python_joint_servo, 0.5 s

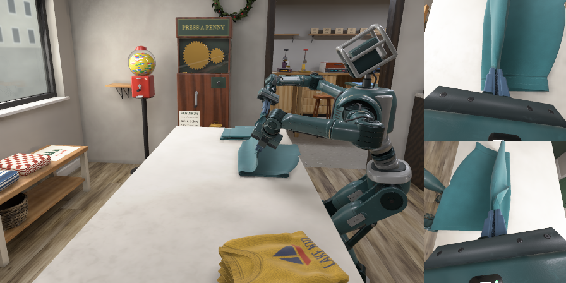R joints 109 32 -99 86 -43 61 -88, 495 -8 992, -5 69 -72, 75 51 43, 3. L joints 83 101 -80 112 -57 60 -86, 398 391 913, 44 -53 -73, -89 -16 -42, 3. Torso joints 268. Base. Camera 34 1610 1296, 41 -87 -27, -90 -43 0
right.servo_j([1.895, 0.563, -1.732, 1.499, -0.742, 1.058, -1.534])
right.gripper.move(0.003)
left.servo_j([1.456, 1.769, -1.405, 1.952, -0.998, 1.049, -1.494])
left.gripper.move(0.003)
torso.move(0.268)
base.move(0.000, 0.000, 0.000)

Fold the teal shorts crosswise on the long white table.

right.servo_j([1.882, 0.707, -1.814, 1.790, -0.876, 0.877, -1.540])
right.gripper.move(0.001)
left.servo_j([1.417, 1.865, -1.473, 2.091, -1.062, 0.912, -1.586])
left.gripper.move(0.001)
torso.move(0.269)
